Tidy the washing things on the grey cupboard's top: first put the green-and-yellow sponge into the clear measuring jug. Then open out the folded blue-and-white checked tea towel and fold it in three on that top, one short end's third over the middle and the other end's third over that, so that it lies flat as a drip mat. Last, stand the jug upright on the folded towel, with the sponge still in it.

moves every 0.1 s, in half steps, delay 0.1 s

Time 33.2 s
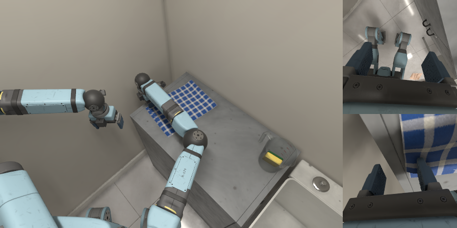C557 R448732420500600500556500417060e508693339 L417690359500600500600500497094e324616334

R522492466
R528500460
R524506467
R514510480
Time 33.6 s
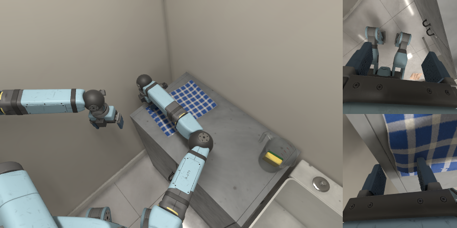C557 R452731414500600501556501417060e515694336 L418690359500600500600500497094e324616334

R504510493
hold
R500502500
hold
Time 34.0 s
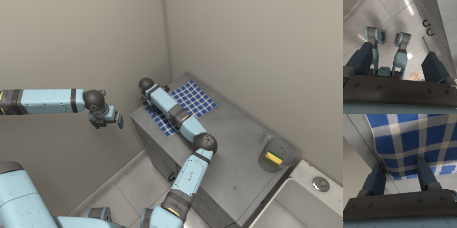C557 R454733411500600501556501417060e518695334 L418690359500600500600500497094e324616334

hold
L513524521506514497500
L529550542511528494500
L534560551511534494500
R501502501 L533558552513534496500e530542524
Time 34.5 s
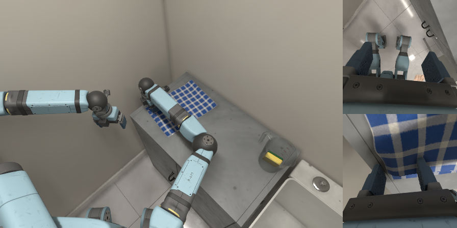C557 R454733411500600501557501417060e518695334 L422697365503600505599498483094e328623339

L533556549514534494500e530540521
L534556548514534494500e526546522
L534558551513534493500e523550522
L533558552513534493500
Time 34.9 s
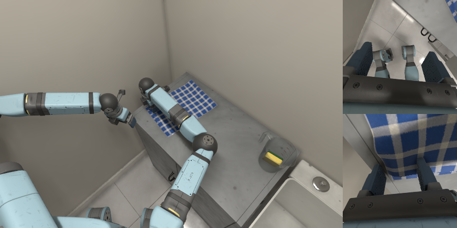C557 R454732411500600501556501417060e518695334 L428707374508599512592497461094e333630342

L533556549514534494500
L534556548514534494500
L534556551513534493500
L531552548513530493500e521554513
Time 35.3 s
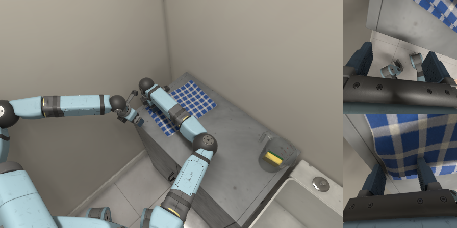C557 R454733411500600501556501417060e518695334 L436720385516597518579498438094e338643347

L520532528510518496500e516526504
L506510508
hold
L500500500500500500500
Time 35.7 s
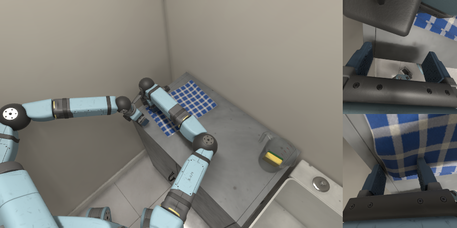C557 R454733411500600501556501417060e518695334 L440727392522595521569500427094e341650349

hold
L500500500
hold
R503502500
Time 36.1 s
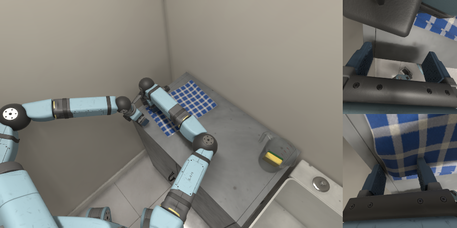C557 R454733411500600501556501417060e518695334 L440727392522595521569500427094e341650349

R506504500500500500492
R507504499
R506500494500500500484
R504500493
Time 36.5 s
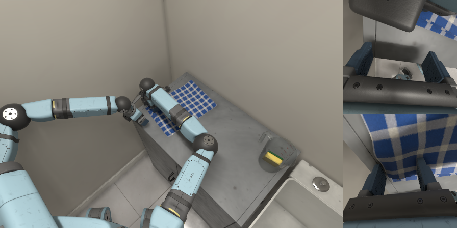C557 R455733411500600501556501417044e519695334 L440727392522595521569500427094e341650349

R504500493500500500490
R504500493500500500490
R504500493
R504500496
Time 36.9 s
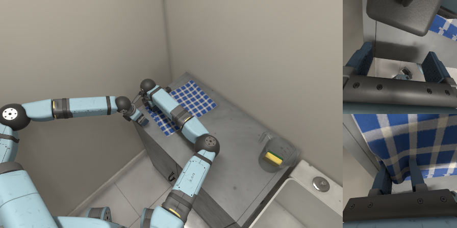C557 R456733409500600501557501417034e521696333 L440727392522595521569500427094e341650349

hold
hold
R500502500500500500503
R500500500500500500503
